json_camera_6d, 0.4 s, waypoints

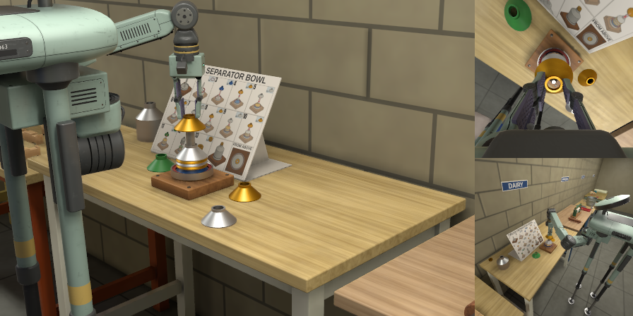R -125 -124 1825, 2 95 31, 99 1 -12, 31. Base. Camera 645, -3 -95 -31
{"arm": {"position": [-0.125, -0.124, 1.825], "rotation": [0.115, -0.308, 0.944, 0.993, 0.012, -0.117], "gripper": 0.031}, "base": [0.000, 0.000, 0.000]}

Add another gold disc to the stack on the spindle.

{"arm": {"position": [-0.124, -0.087, 1.836], "rotation": [0.114, -0.308, 0.944, 0.993, 0.010, -0.117], "gripper": 0.020}, "base": [0.000, 0.000, 0.000]}
